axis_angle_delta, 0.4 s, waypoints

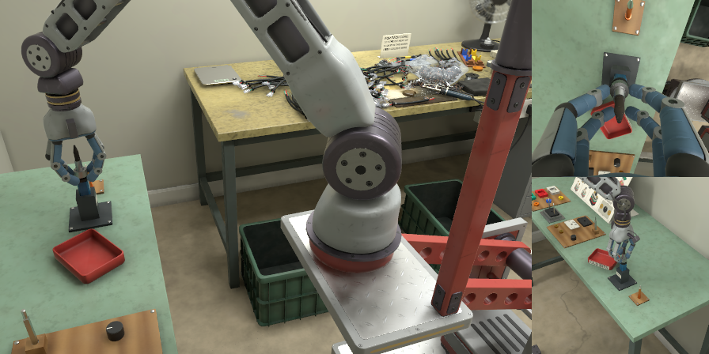R 774 -293 125, 0 0 -100, -99 -17 0, 24, tips 19 -21 147, 18 19 147, -18 14 147, -18 -15 146. Camera 665 598 613, -27 -81 -52, -95 31 0

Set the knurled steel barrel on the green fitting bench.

position: 0.9 0.0 0.0; rotation: 0.00 0.00 -1.00 27.4; gripper: 2.5; thumb: 0.0 0.0 0.0; index: 0.0 0.2 0.0; middle: 0.0 -0.8 0.0; ring: 0.0 0.8 0.0
